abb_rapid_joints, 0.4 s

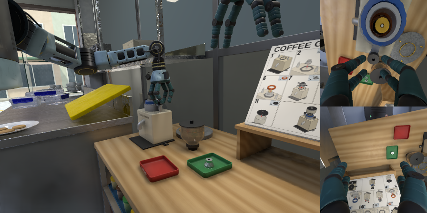R joints 98 12 -74 57 -93 109 136, 564 -78 389, 0 0 -100, 0 100 0, 112, tips 19 -66 131, 19 66 131, -19 66 131, -19 -66 131. L joints 61 52 -53 78 -107 96 41, 547 351 204, 3 -7 -100, 93 38 0, 32, tips 19 24 131, 19 -24 131, -19 -23 131, -19 23 131. Torso joints 738. Base. Camera 256 -387 324, 35 92 -18, 93 -36 -6
T_ROB_R: MoveAbsJ [98.3,11.8,-74.3,56.9,-92.7,109.0,135.8], vmax, fine, tool0;
T_ROB_R: g_MoveTo 111.7;
T_ROB_R: Set_thumb [18.6,-65.8,131.2];
T_ROB_R: Set_index [18.6,65.7,131.2];
T_ROB_R: Set_middle [-18.6,65.7,131.2];
T_ROB_R: Set_ring [-18.6,-65.7,131.2];
T_ROB_L: MoveAbsJ [61.0,51.8,-53.2,77.7,-106.7,95.5,41.1], vmax, fine, tool0;
T_ROB_L: g_MoveTo 31.7;
T_ROB_L: Set_thumb [18.7,24.0,131.1];
T_ROB_L: Set_index [18.6,-23.9,131.1];
T_ROB_L: Set_middle [-18.6,-22.6,130.8];
T_ROB_L: Set_ring [-18.6,22.7,130.7];
Set_torso [738.0];
Set_base [0.0,0.0,0.0];

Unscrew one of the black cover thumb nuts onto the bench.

T_ROB_L: MoveAbsJ [63.4,52.8,-57.1,77.6,-103.4,98.2,-14.2], vmax, fine, tool0;
T_ROB_L: g_MoveTo 31.8;
T_ROB_L: Set_thumb [18.7,24.4,131.1];
T_ROB_L: Set_index [18.6,-23.7,131.1];
T_ROB_L: Set_middle [-18.6,-22.4,130.5];
T_ROB_L: Set_ring [-18.6,23.3,130.8];
Set_base [-0.1,0.0,0.0];
